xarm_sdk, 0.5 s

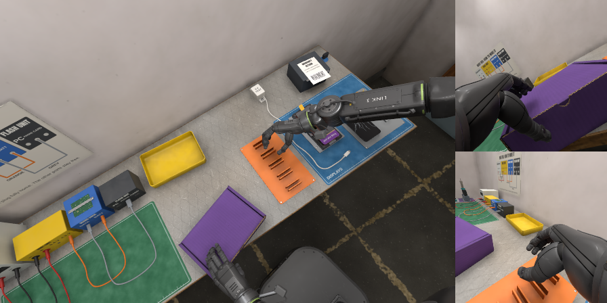R 523 -213 123, -9 61 -79, 93 34 15, 32, tips 13 17 104, 18 61 105, 4 62 105, -10 62 102, -23 64 92. L 394 111 83, 56 -15 -82, -83 -10 -55, 76, tips 12 5 104, 18 -84 105, 3 -84 105, -10 -84 102, -23 -84 88. Base. Camera 341 44 808, 37 -20 -91, -67 -73 -11
right.set_servo_cartesian([523.4, -212.6, 123.0, 169.0, -36.9, 116.8])
right.set_gripper_position(341)
right.move_thumb(12.9, 16.9, 104.3)
right.move_index(17.6, 61.4, 105.2)
right.move_middle(3.9, 62.3, 105.0)
right.move_ring(-10.3, 62.0, 102.4)
right.move_little(-23.2, 63.8, 91.9)
left.set_servo_cartesian([393.9, 110.7, 82.9, -146.1, -10.3, -90.0])
left.set_gripper_position(806)
left.move_thumb(12.3, 5.2, 104.3)
left.move_index(18.0, -83.9, 105.4)
left.move_middle(3.2, -83.9, 105.3)
left.move_ring(-10.3, -84.3, 102.5)
left.move_little(-23.3, -83.9, 88.0)
base.move(0.0, 0.0, 0.0)

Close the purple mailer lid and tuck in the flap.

right.set_servo_cartesian([523.1, -313.1, 128.2, 159.0, -22.9, 104.9])
right.set_gripper_position(317)
right.move_thumb(12.8, 17.7, 104.1)
right.move_index(17.6, 61.1, 105.2)
right.move_middle(2.9, 60.4, 105.0)
right.move_ring(-10.4, 61.5, 102.4)
right.move_little(-23.2, 63.1, 91.9)
left.set_servo_cartesian([434.0, 125.3, 77.2, -145.6, -10.3, -97.0])
left.set_gripper_position(802)
left.move_thumb(12.3, 5.1, 104.3)
left.move_index(17.9, -83.1, 105.2)
left.move_middle(3.3, -84.0, 105.3)
left.move_little(-23.3, -84.2, 88.1)
base.move(-0.1, 0.1, 0.0)
